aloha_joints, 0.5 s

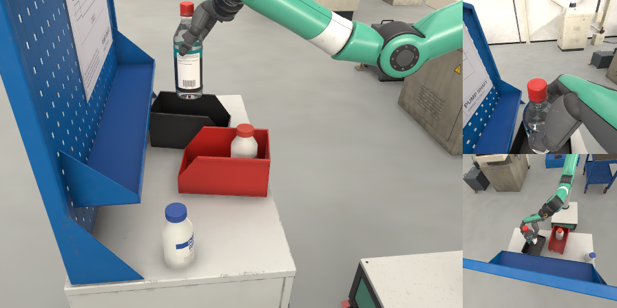R joints 9 55 62 -41 -88 100, 887 -275 297, 54 -17 -83, -29 -96 1, 66, tips 21 15 153, 29 100 155, 6 101 154. Camera 905 718 631, -11 -82 -57, -99 12 2
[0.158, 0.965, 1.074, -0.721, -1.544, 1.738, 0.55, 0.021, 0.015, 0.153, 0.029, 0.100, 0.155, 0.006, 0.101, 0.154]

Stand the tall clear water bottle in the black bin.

[0.163, 0.884, 0.977, -0.717, -1.415, 1.852, 0.43, 0.024, 0.040, 0.150, 0.029, 0.086, 0.153, 0.006, 0.092, 0.153]
